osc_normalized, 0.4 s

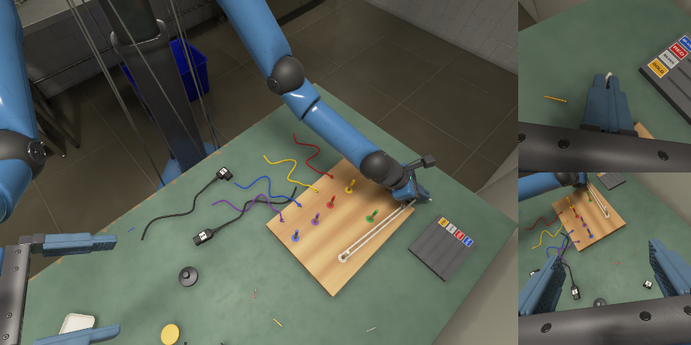R 691 -104 416, 8 81 -58, 100 -10 0, 94. L 663 604 29, 39 69 -61, 87 -49 0, 3. Base. Camera 811 56 762, -48 17 -86, 38 92 -3

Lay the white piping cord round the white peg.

[0.000, 0.000, 0.000, 0.000, 0.000, 0.000, -1.00, -0.004, 0.001, 0.003, 0.000, 0.000, 0.000, 0.52, 0.000, 0.000, 0.001]
